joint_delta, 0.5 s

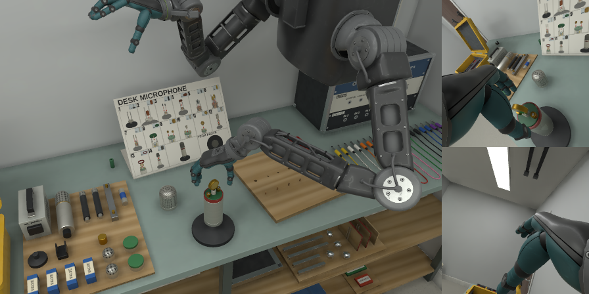R joints 36 15 -29 128 -6 -67 44, 583 -62 629, 76 30 -57, 61 -7 79, 96, tips 15 -12 123, 21 106 124, 4 106 125, -13 107 122. L joints 9 46 -42 129 26 -63 23, 393 115 224, 0 -1 -100, -82 57 -1, 75, tips 15 -1 124, 21 -92 125, 4 -92 126, -12 -92 122. Torso joints 602. Base. Camera 734 885 1009, -33 -71 -62, -91 41 2

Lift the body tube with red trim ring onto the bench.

Rt500500500 L471473473413454586483499t500500500i500500500m500500500r500500500 B500500500
